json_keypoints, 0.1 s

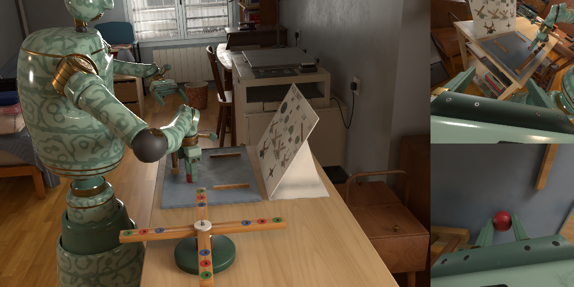R 381 -164 816, 0 0 -100, 27 -96 0, 37. L 355 307 947, 41 -78 -47, -85 -51 11, 110. Base. Camera 320 -1533 1486, 10 92 -38, 99 -13 -6
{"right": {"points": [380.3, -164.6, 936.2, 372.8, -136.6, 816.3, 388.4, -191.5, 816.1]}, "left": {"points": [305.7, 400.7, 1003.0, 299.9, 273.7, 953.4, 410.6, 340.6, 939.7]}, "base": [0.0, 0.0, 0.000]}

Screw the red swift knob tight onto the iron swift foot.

{"right": {"points": [384.8, -183.3, 968.2, 382.6, -173.0, 848.3, 387.5, -192.4, 848.2]}, "left": {"points": [305.6, 400.8, 1002.9, 299.9, 273.8, 953.4, 410.5, 340.7, 939.7]}, "base": [-0.1, 0.0, 0.000]}
